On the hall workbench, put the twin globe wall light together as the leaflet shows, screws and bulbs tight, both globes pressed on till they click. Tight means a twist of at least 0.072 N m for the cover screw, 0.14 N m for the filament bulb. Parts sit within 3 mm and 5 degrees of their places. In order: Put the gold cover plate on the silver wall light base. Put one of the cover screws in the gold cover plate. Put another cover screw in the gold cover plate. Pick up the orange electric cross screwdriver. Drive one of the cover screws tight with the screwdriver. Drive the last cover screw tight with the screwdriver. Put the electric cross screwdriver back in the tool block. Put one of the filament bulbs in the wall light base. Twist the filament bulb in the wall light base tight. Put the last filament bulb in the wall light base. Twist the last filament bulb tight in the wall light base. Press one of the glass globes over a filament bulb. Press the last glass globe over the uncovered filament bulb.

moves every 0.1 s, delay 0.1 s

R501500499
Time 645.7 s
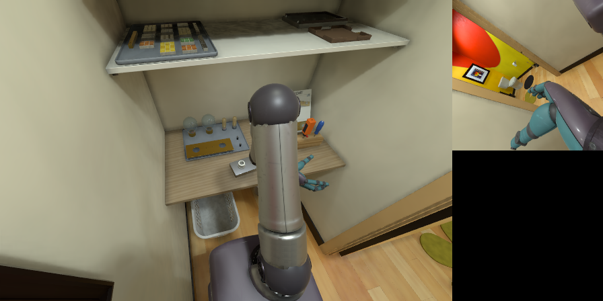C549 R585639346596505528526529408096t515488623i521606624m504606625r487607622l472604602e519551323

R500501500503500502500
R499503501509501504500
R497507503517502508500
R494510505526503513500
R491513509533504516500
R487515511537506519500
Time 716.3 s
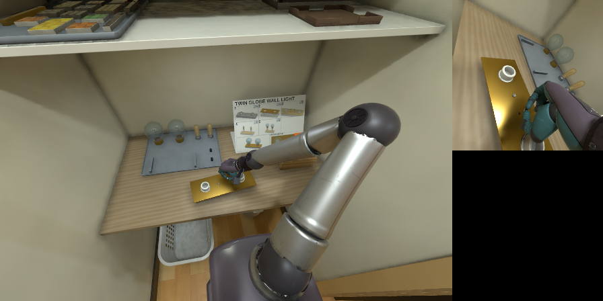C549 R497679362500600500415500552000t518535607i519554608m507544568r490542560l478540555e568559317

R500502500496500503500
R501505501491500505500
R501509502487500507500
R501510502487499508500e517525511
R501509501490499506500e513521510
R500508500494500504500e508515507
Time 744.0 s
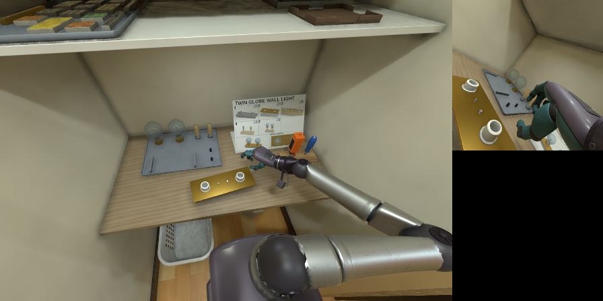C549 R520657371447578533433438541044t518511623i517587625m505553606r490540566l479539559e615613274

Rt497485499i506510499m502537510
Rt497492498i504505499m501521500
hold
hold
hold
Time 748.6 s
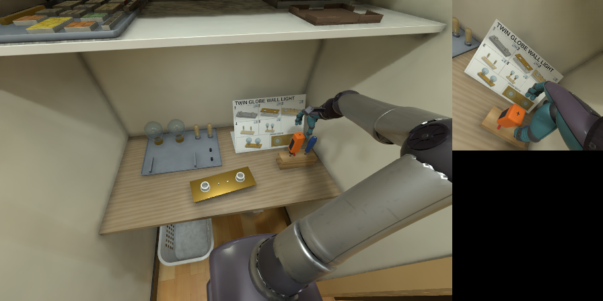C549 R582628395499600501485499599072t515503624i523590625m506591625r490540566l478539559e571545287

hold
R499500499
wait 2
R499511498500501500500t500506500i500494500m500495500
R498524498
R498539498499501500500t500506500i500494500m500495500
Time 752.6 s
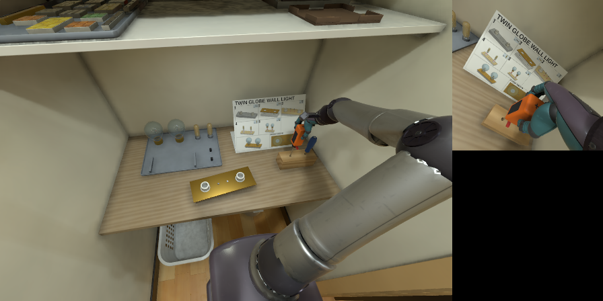C549 R581633394500600500487500599036t516521624i524572625m506573625r490543556l478542551e570545289

R465482503500508500500
R451486503500510500500t502528492
R438489501500511500500
R428490497500512500500
R423492492501513500500
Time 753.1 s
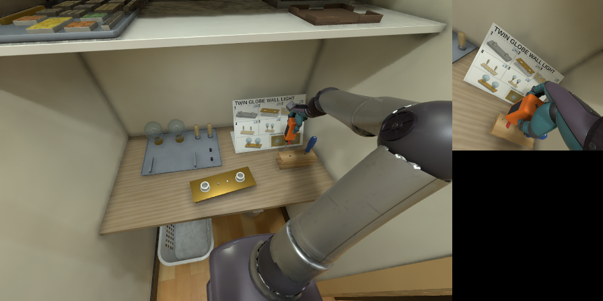C549 R568626396500600499498501600036t516521624i523572625m506572625r490543556l478542551e557539288

R422494488501513500500
R422496483501513500500
R423497479500513500500
R424499474500513500500
R426500470500513500500
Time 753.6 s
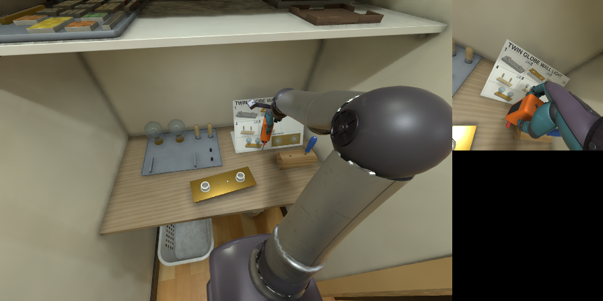C549 R538624392500600500515500599036t516521624i523572625m506572625r490543556l478542551e537533285

R428502466501513500500
R431503462500513500500
R433505458500513501500
R436507455500513501500
R441511452500513501500
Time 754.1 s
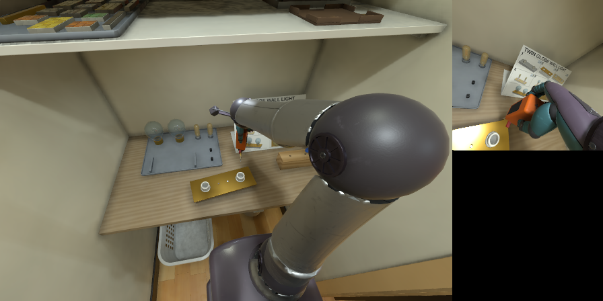C549 R510626379500600500531500595036t516521624i523572625m506572625r490543556l478542551e529531278

R447513452500513500500
R456516455500512500500
R466518462500511500500
R478518472500509500500e494500515
R487517482500507500500
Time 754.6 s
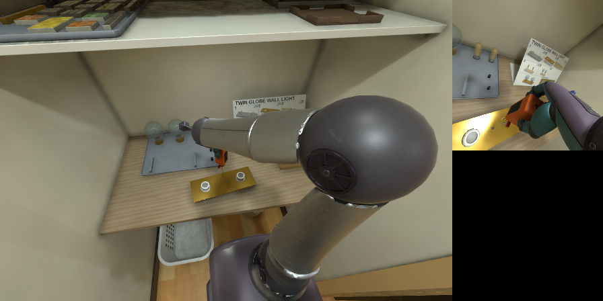C549 R490631362500600500547500588036t516521624i523572625m506572625r490543556l478542551e526531278

R494512490
hold
hold
R501499498500500501500
hold
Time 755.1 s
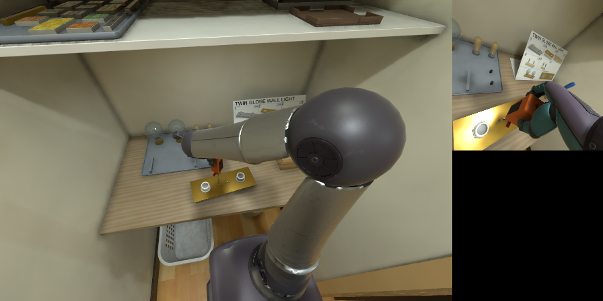C549 R486637357500600500552500585036t516521624i523572625m506572625r490543556l478542551e524532283

hold
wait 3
R502498500
hold
R503498500
Rt501528492i499486497
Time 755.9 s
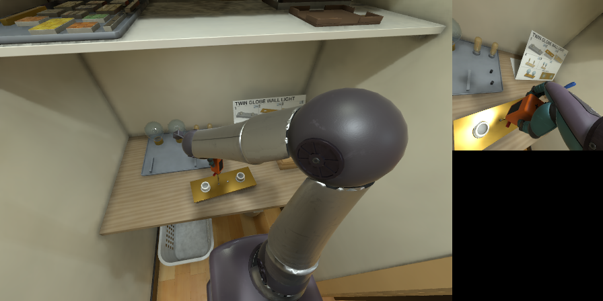C549 R486637357500600500552500585036t516521624i523572625m506572625r490543556l478542551e525532282

R502499499
hold
hold
hold
R502501499500500501500
R502503499500500502500
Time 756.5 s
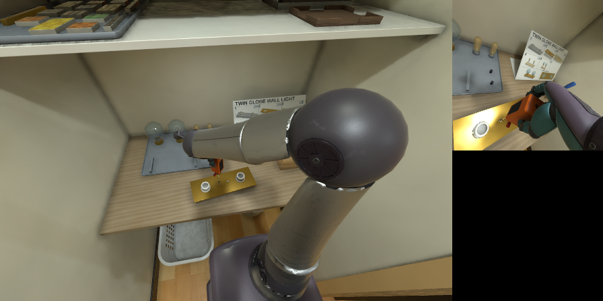C549 R486637357500600500552500585036t515521624i523572625m506572625r490543556l478542551e525532282

R503505499
R502506499500500502500
R502506499
R502506499
hold
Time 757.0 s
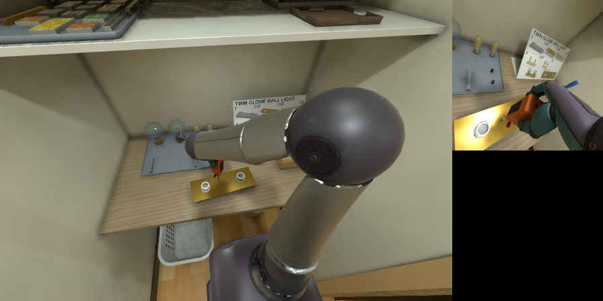C549 R487640357498600500552501585036t515521624i523572625m506572625r490543556l478542551e524532283

R501498499
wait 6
R502500499
R502502499
hold
R501503499
hold
hold
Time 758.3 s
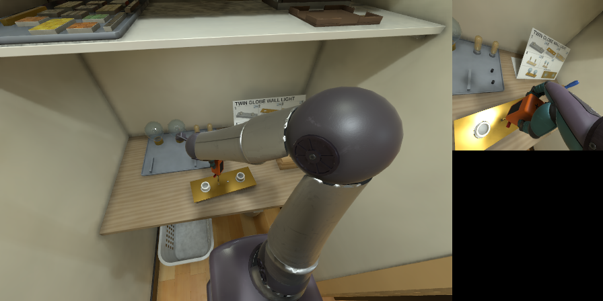C549 R486640358497600500552501585036t515521624i523572625m506572625r490543556l478542551e524532283

hold
hold
R502503499
R502504499
hold
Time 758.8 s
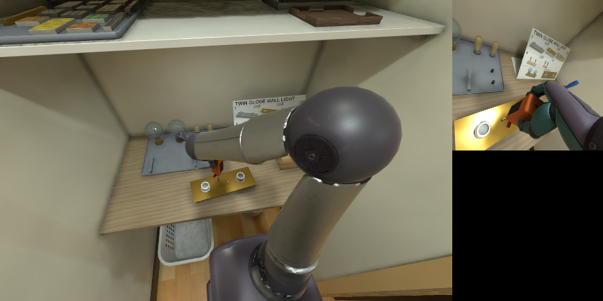C549 R486640358497600500552501585036t515521624i523572625m506572625r490543556l478542551e524532284

hold
hold
hold
hold
hold
